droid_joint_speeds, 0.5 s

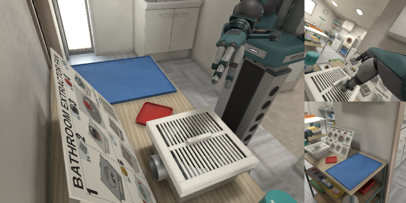R joints -30 14 139 -44 14, 498 280 245, 41 40 -82, 81 25 52, 62, tips 15 -5 125, 15 99 126, 6 44 74. Torso joints 713. Base. Camera 837 544 496, -38 -67 -64, -89 45 5

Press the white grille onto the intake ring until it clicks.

done
